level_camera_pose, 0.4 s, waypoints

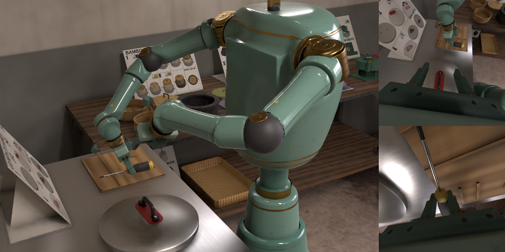R -248 858 1524, 32 94 8, -32 2 95, 26. L -152 624 1255, -41 70 59, 88 15 45, 61. Base. Camera 913, -1 41 91, 100 3 0
R438714631532594508468502595026 L462656564459570559588515545061 B500500500

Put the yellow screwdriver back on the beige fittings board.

R438722633530594514459499591001
